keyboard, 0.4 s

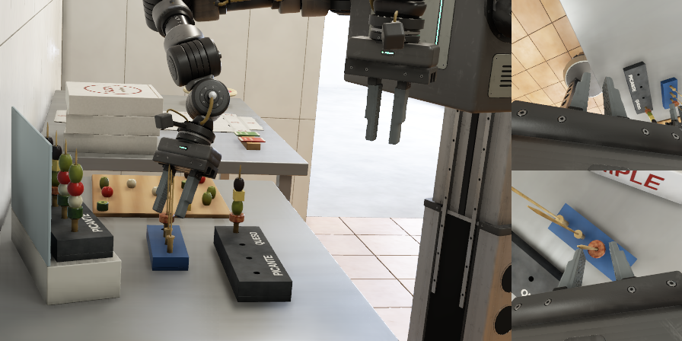R -121 415 1364, -24 87 -44, -87 0 49, 37. L 183 191 1037, 0 100 0, -91 0 42, 20. Camera 490, 2 24 97, 100 -7 0

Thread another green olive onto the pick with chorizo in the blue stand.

R> d20 r15 w68 x3
